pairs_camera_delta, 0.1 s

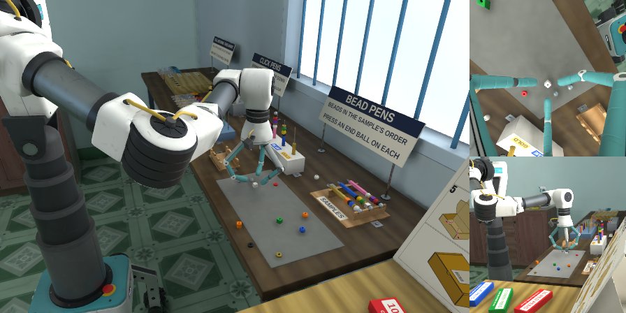R 58 85 931, 0 89 46, -67 -34 66, 43, tips 0 -28 167, 24 14 167, -24 14 167. Base. Camera 506, 0 -89 -46

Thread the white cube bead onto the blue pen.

position x=+0 y=+3 z=+2 grip=-3 thumb thumb_x=+0 thumb_y=+2 thumb_z=+0 index index_x=-2 index_y=-1 index_z=+0 middle middle_x=+2 middle_y=-1 middle_z=+0 | base forward=+0 left=+0 turn_left=+0.0
